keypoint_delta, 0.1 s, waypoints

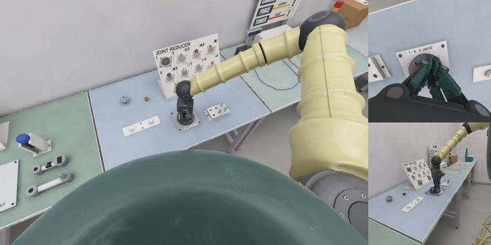R 6 785 493, 0 100 0, -100 0 9, 4. Base. Head -12 60. Camera 853, 0 86 51, 100 0 0

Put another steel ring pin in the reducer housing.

R499504501498500499507500498 B500500500 E496499
